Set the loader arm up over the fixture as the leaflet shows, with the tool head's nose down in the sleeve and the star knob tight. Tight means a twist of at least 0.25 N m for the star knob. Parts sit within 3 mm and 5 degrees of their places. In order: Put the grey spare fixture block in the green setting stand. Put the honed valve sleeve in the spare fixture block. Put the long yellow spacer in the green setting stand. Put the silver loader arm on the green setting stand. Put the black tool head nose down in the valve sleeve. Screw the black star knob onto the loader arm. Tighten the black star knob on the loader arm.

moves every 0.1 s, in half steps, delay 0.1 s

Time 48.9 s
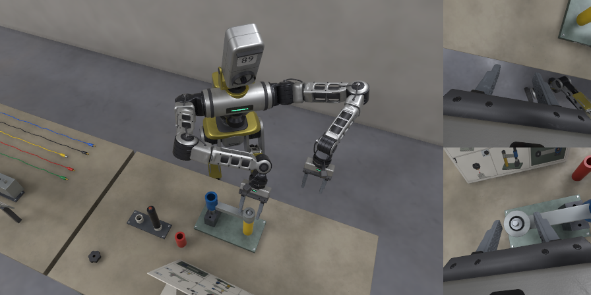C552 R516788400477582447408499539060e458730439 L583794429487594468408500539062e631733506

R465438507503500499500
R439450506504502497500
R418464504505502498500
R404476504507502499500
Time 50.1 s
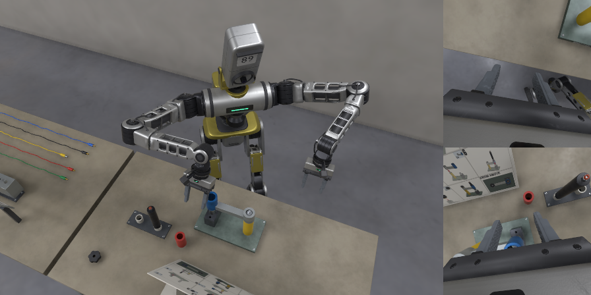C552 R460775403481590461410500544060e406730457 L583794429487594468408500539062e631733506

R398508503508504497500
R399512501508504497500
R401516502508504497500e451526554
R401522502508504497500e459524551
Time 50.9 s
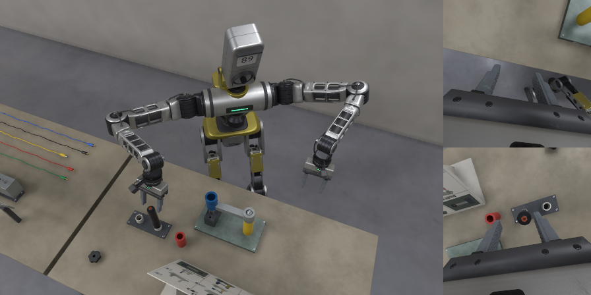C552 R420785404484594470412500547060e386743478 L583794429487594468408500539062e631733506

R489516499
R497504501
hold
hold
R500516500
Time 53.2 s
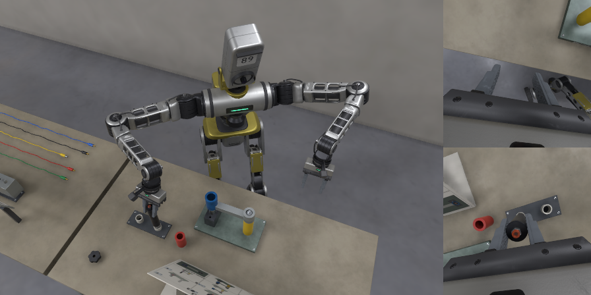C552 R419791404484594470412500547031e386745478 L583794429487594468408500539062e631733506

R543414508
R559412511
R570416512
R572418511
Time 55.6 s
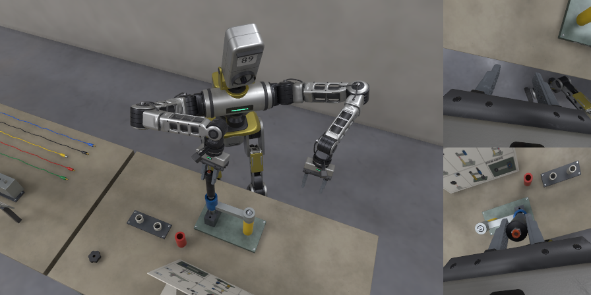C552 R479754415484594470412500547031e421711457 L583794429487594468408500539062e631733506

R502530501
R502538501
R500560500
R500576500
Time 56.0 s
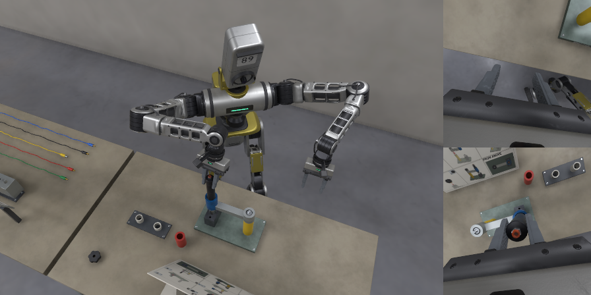C552 R479764415483594470412500547031e420715455 L583794429487594468408500539062e631733506

R502566501
R502544501e499510493
R502530501e497506496
R502524501e500508496
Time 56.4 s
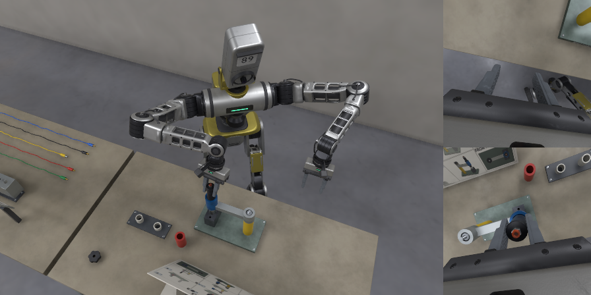C552 R479776415483594470412500547031e420719453 L583794429487594468408500539062e631733506

R502522501e500508496
R502520501e499506497
R502512501
hold
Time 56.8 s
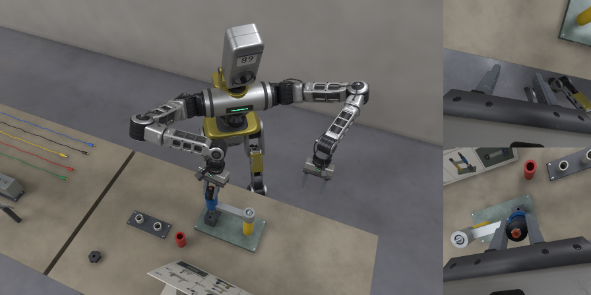C552 R479779415483594470412500548031e420720452 L583794430487594468408500539062e631733506

hold
R502504501501500498516
hold
hold
R498500499
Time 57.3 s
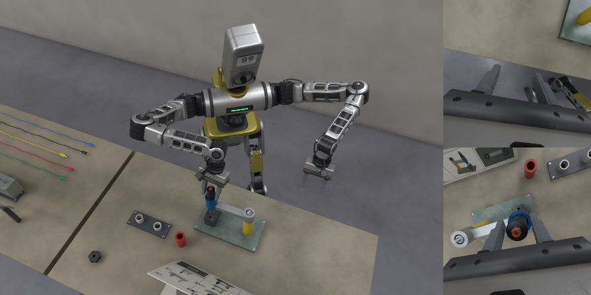C552 R479780415484594470412500547047e420720452 L583794429487594468408500539062e631733506

R498492499
R501464503
R502434505
R497428501
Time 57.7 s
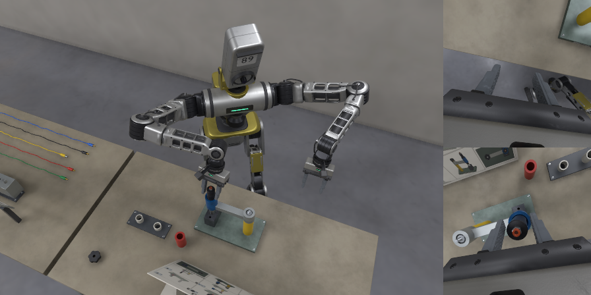C552 R479774415484594470412500547047e419718453 L583794429487594468408500539062e631733506

R486440493499500502500
R461466476
R435492459497502501500
R418514450495502502500e453522519
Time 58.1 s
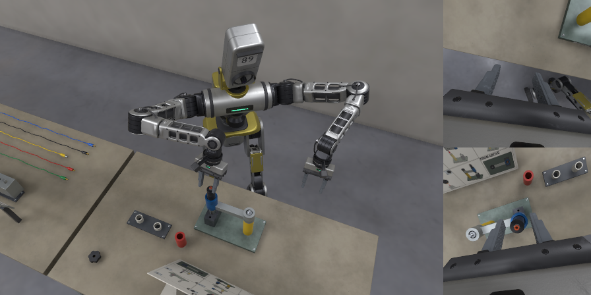C552 R473764412483594469412500548047e415718456 L583794430487594468408500539062e631733506

R413526450495500502506
R412532452495500502500
R411538454496500504506
R412540456496500504500
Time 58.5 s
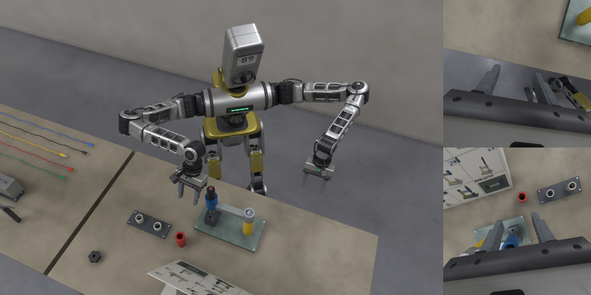C552 R454770401482592466412501548058e404725461 L583794430487594468408500539062e631733506

R413540459494502504504
R412542461494502504500
R413544464494500504505e471526523
R412544465494500504500
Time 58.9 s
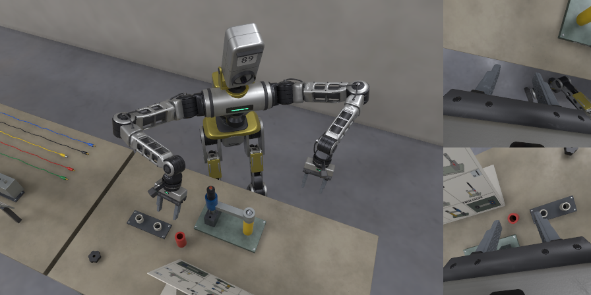C552 R435779392479591463413500549067e397732466 L583794430487594468408500539062e631733506

R411544467492500503505
R411548467492502503500
R412548470494502504504
R413548473494500504500
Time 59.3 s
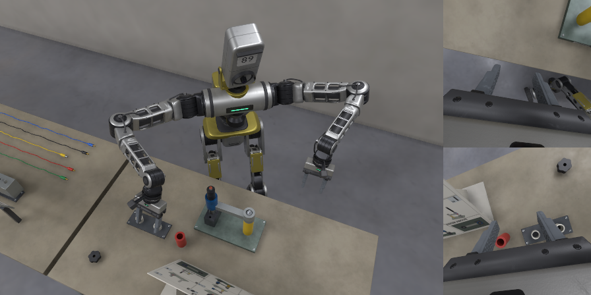C552 R416789385477588459413501549076e392739470 L583794430487594468408500539062e631733506

R411550476494500504500
R410550478494500504500
R411550476494500504500e495514506
R412550479494502504500
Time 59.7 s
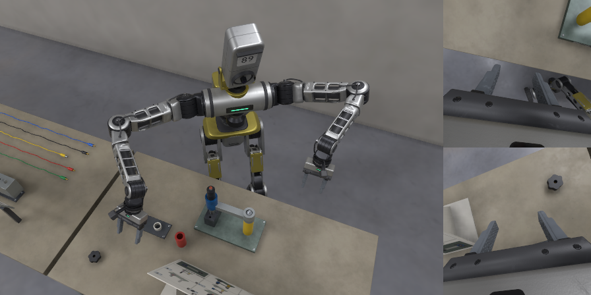C552 R396800379475586455413500549076e389744473 L583794429487594468408500539062e631733506

R413550481494502504500
R412554483495500502500
R414556484495500502500
R417558488
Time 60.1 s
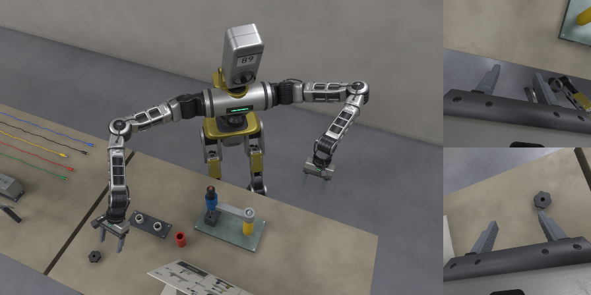C552 R374814375473583452413500550076e390748471 L583794429487594468408500539062e631733506

R422558490497500501500
R440554495497500501500
R460546496
R482526496
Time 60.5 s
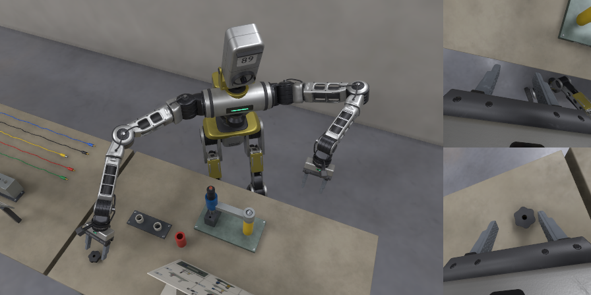C552 R361825374472582451413500550076e393755466 L583794429487594468408500539062e631733506

hold
hold
hold
R498508499499500502500
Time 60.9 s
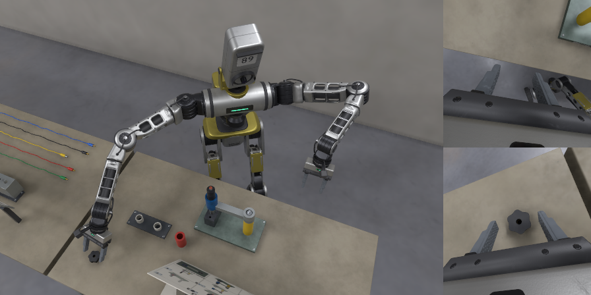C552 R359827374472582450413500550076e393755466 L583794430487594468408500539062e631733506

R496518500
R497526501
R498526499500500500483
R501518498
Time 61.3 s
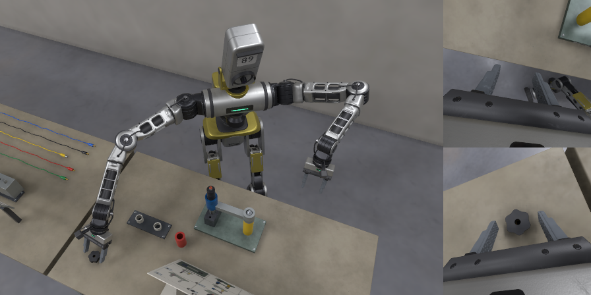C552 R359831374471582450413500550076e395758464 L583794429487594468408500539062e631733506

R500508500
hold
hold
R500500500500500500460
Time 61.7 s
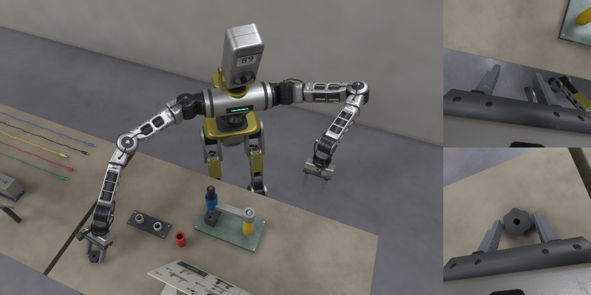C552 R359832374471582450413500550059e395758464 L583794430487594468408500539062e631733506

R500500500500500500460
R500500500500500500490
R500500500500500500490
R503496499500500500490
R512476499
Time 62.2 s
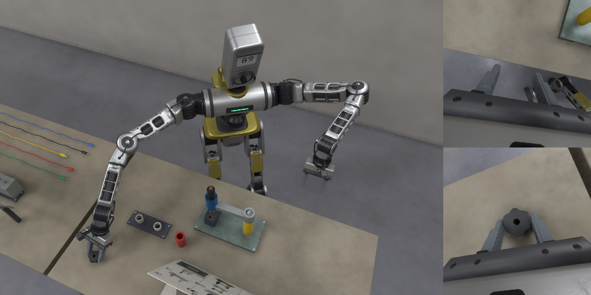C552 R359832374471582450413500550049e395758464 L583794429487594468408500539062e631733506

R523450498
R548436497
R572434500
R585434500
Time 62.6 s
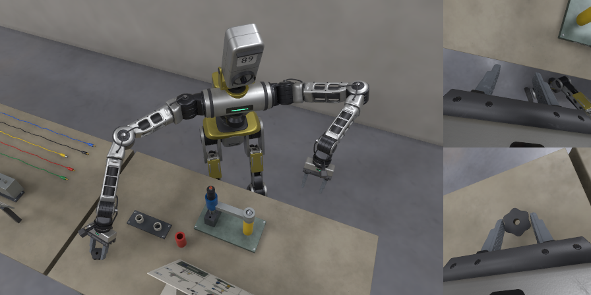C552 R369820373471582450413500550049e391751468 L583794429487594468408500539062e631733506

R589438500500498500500
R591442501
R593444502
R595446502500498500500
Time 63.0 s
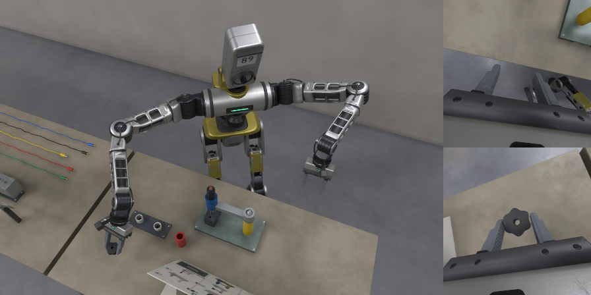C552 R389807373472582450413500549049e390746470 L583794429487594468408500539062e631733506

R598448506
R598450506501498498500e514474485
R597452508501498498500e519470480
R598454510500496500500
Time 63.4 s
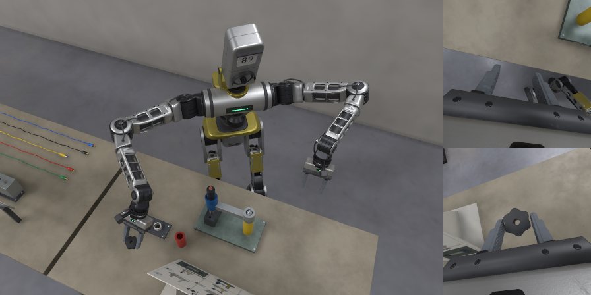C552 R410796375473582449412500548049e393741467 L583794429487594468408500539062e631733506

R599456511
R601460512
R600462514501498498500
R602462515e540468469
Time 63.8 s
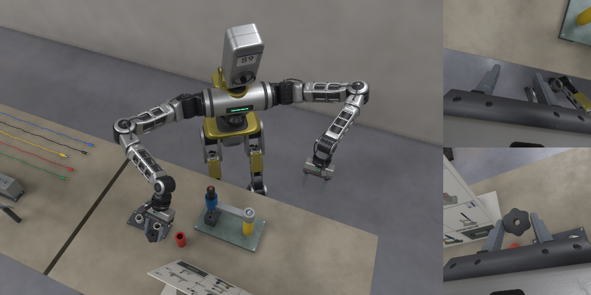C552 R432787378474582449411500546049e400736461 L583794429487594468408500539062e631733506

R601464517500498500500e548464466
R602468519
R602470519500496500500
R601472521
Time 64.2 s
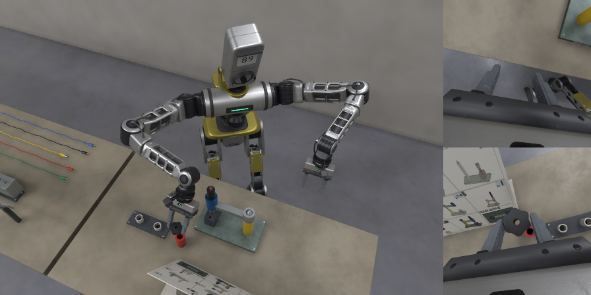C552 R457778382475582448410500544049e411729453 L583794429487594468408500539062e631733506

R602474524
R604478525500498500500e570472472
R606482526e575472475
R603484527500498500500e578478478
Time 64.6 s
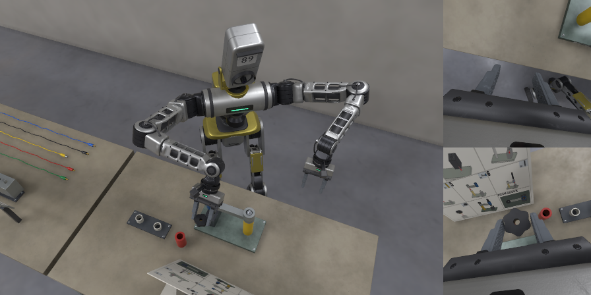C552 R477774387475582448410500543049e426724447 L583794429487594468408500539062e631732506

R604488529
R602492533501498498500
R601500535
R601508535500498500500
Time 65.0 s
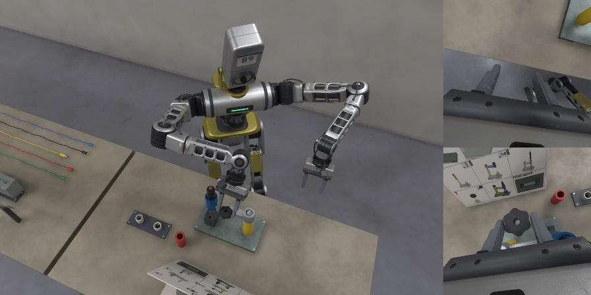C552 R499773394476582448409500542049e444721443 L583794430487594468408500539062e631733506

R597518535
R574528530
R547532521
R522522509
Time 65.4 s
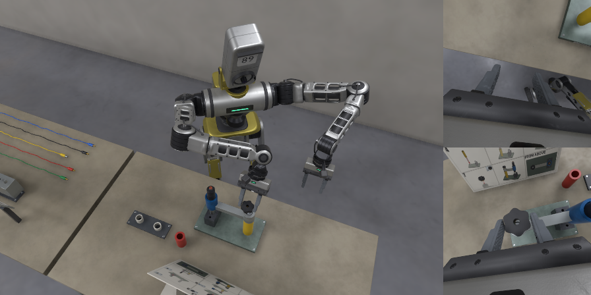C552 R516778400476582448409500542049e459724442 L583794429487594468408500539062e631733506

hold
hold
hold
R498504499
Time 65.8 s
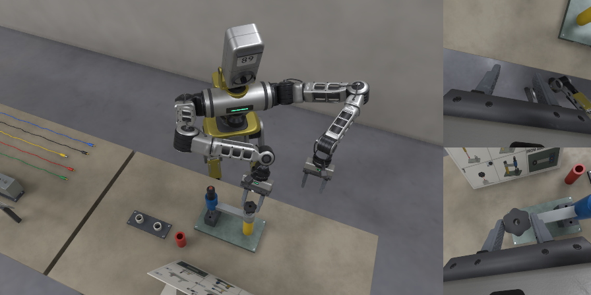C552 R517779400476582448409500542049e460724441 L583794429487594468408500539062e631733506

R498510499
R498514499
R498516499
R498518499
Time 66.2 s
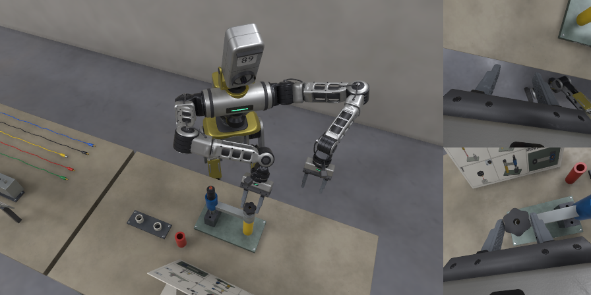C552 R516783400476582448409500542049e460726441 L583794429487594468408500539062e631733506

R498516499
R500510500
hold
hold
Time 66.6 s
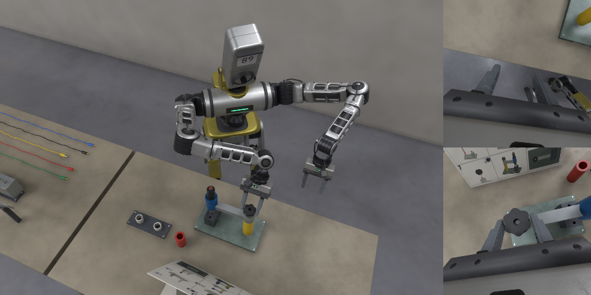C552 R516784400476582448409500542049e460727441 L583794429487594468408500539062e631733506

R499500502501500498514
hold
R500498500
hold
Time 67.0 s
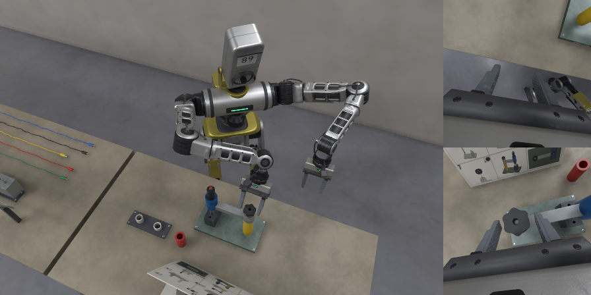C552 R516784400476582448409500542063e459727440 L583794430487594468408500539062e631733506

R501500498505498498500
R500502500517496493500
R500504500531488486500
R500504500541476485500
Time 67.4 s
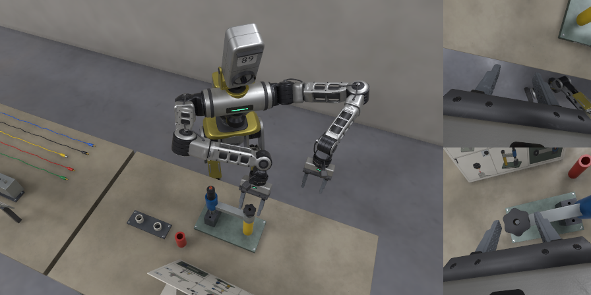C552 R517785400483589458407500537063e456728440 L583794430487594468408500539062e631733506

R500504500546458487500
R501504503549440491500
R501504503546426498500
R501504503536412504500
